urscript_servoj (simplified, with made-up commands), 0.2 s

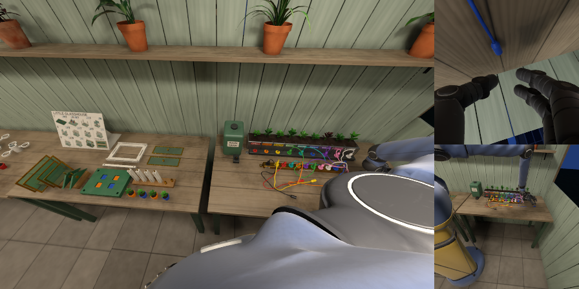R joints 62 97 -123 80 -39 -43 125, 120 -1176 925, -27 -77 -57, 79 -52 33, 26, tips 0 -25 176, 15 24 178, -15 23 178. Torso joints 922. Base. Camera 124 -44 1735, 61 -26 -75, -40 -92 -1
servoj([1.0879, 1.6979, -2.1535, 1.3956, -0.6747, -0.7458, 2.1750])
rq_move(211)
set_thumb([0.000, -0.025, 0.176])
set_index([0.015, 0.024, 0.178])
set_middle([-0.015, 0.023, 0.178])
set_torso([0.922])
set_base([0.000, 0.000, 0.0000])

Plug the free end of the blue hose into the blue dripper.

servoj([1.0711, 1.6676, -2.1788, 1.3670, -0.6563, -0.7341, 2.1995])
set_thumb([0.000, -0.025, 0.177])
set_index([0.015, 0.025, 0.178])
set_middle([-0.015, 0.024, 0.178])
